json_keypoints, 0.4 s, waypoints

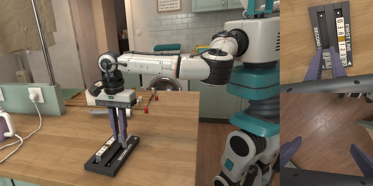R 374 -343 174, 0 0 -100, 0 100 0, 128. L 46 722 72, 0 0 -100, 77 64 0, 19. Base. Camera -518 904 433, 85 -41 -34, -46 -89 -8
{"right": {"points": [373.8, -342.7, 293.7, 373.7, -416.7, 173.7, 373.7, -268.7, 173.7]}, "left": {"points": [46.2, 722.2, 191.9, 61.4, 734.5, 71.9, 31.4, 709.8, 71.9]}, "base": [0.0, 0.0, 0.000]}

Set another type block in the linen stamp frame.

{"right": {"points": [373.7, -342.9, 294.0, 373.7, -416.9, 174.0, 373.8, -268.9, 174.0]}, "left": {"points": [47.4, 721.1, 186.2, 55.3, 727.5, 66.2, 39.9, 714.8, 66.2]}}
